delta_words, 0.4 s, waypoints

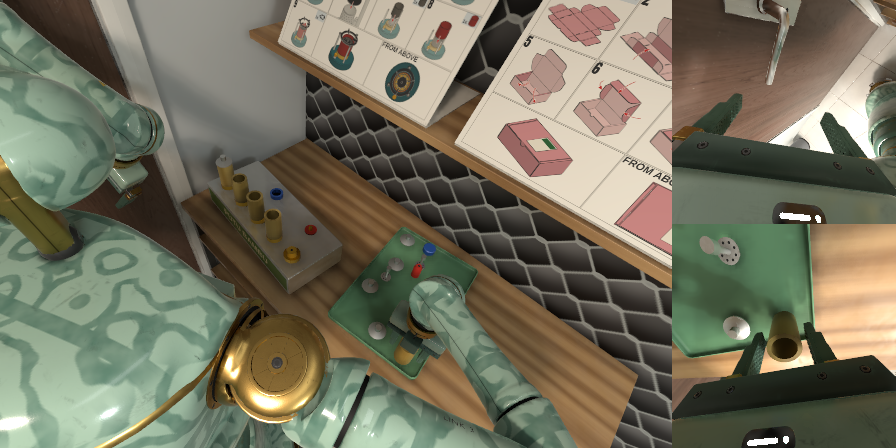R 207 720 273, -1 100 -1, 82 0 -58, 54. L -420 489 502, -63 74 24, 60 65 -47, 110. Base. Camera 772, 6 76 64, 100 -8 0

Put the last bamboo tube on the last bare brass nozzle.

R down 2 tipaway 0 close 40 L right 0 B500500500
